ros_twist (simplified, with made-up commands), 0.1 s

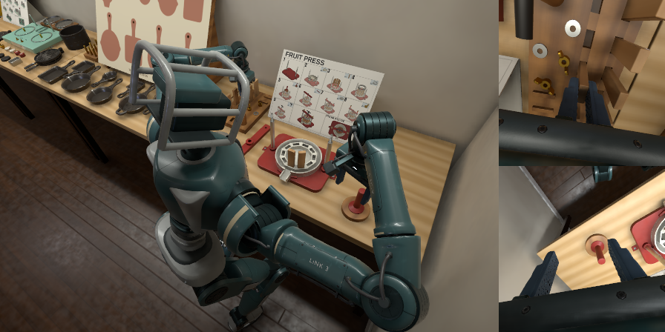R 288 -299 293, 1 1 -100, 0 100 1, 69. L 455 430 102, 0 1 -100, -32 95 1, 11. Base. Camera -122 -503 896, 33 55 -77, 80 -59 -8

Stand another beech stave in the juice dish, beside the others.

right_twist: {linear: {x: 0.000, y: 0.000, z: 0.000}, angular: {x: 0.00, y: 0.00, z: 0.00}}
right_gripper: {position: 0.069}
left_twist: {linear: {x: 0.000, y: 0.000, z: 0.029}, angular: {x: 0.00, y: 0.00, z: 0.00}}
left_gripper: {position: 0.000}
cmd_vel: {linear: {x: 0.000, y: 0.000}, angular: {z: 0.00}}
